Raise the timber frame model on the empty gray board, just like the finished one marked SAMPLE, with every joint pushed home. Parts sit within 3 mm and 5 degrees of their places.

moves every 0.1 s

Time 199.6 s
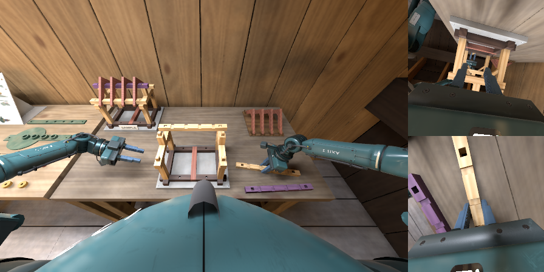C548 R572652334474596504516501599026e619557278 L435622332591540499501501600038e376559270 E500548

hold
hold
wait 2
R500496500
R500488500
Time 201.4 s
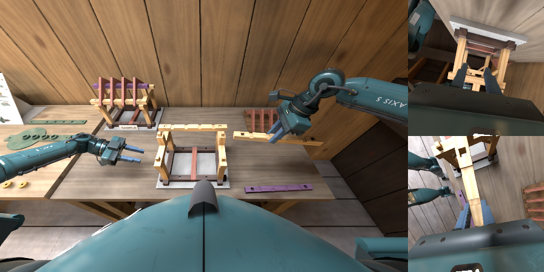C548 R558589331474597503510500599023e625536274 L435622332591540499501501600038e376559270 E500548

R463463494500498500500e488486519
R458468493e484487523
R454476492500498500500e480487526
R450483492e475487529
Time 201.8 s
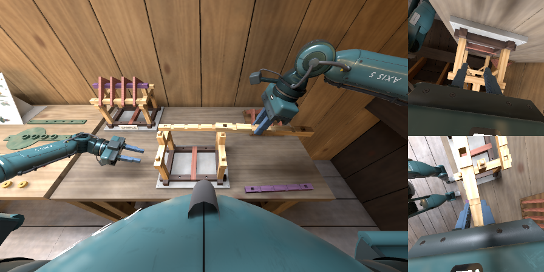C548 R539576328474597502507500600023e618529284 L435622332591540499501501600038e376559270 E500548

R449492492500498501500
R447498492500498501500
R447505492
R449510492501499500500
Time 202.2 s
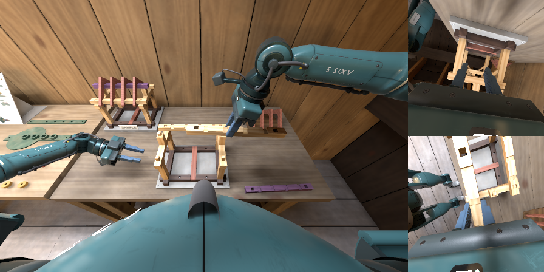C548 R516576325474596501505500600023e604526298 L435622332591540499501501600038e376559270 E500548

R450515492501498500500
R451519492500498500500e460503523
R453523492500498501500e458506520
R456527493501498501500e459510517
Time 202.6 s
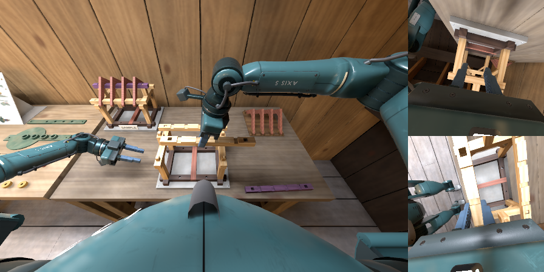C548 R495586321474597501502500600023e586528308 L435622332591540499501501600038e376559270 E500548

R461529494e464512513
R469529495500499500500
R480522497500499500500
R490513499 L500499500
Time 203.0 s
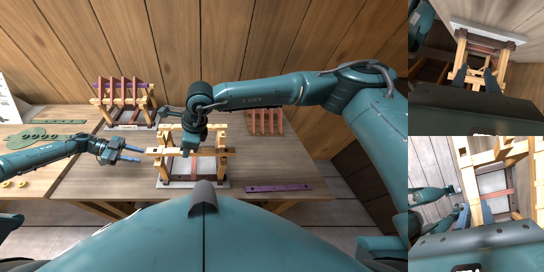C548 R483596319474597501501500600023e573533313 L435622332591540499501501600038e376559270 E500548

R498507500
hold
hold
hold
R500503499500499500500
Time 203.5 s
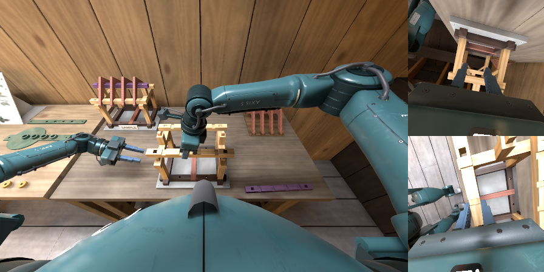C548 R483597319474596501501499600023e572534313 L435622332591540499501501600038e376559270 E500548

R499506499
R499510500499499500500
R499512500
R499513500
